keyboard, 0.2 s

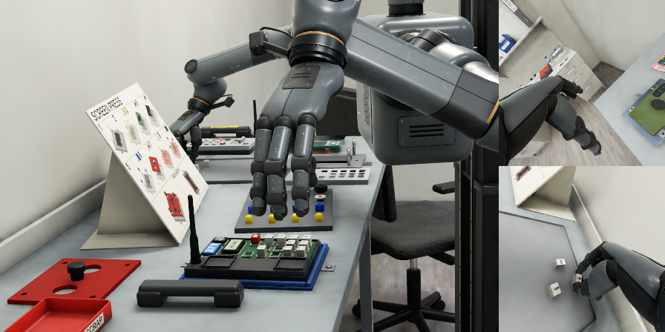R -198 435 1979, -2 100 -3, -80 -3 -60, 5, tips 17 31 124, 25 61 125, 6 44 70, -13 40 62. L 31 212 783, 1 100 -2, 41 1 91, 96, tips 17 13 122, 29 -106 123, 6 -107 125, -18 -107 121. Base. Camera 460, -1 23 97, 100 6 0

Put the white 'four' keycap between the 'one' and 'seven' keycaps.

R> r10 x5
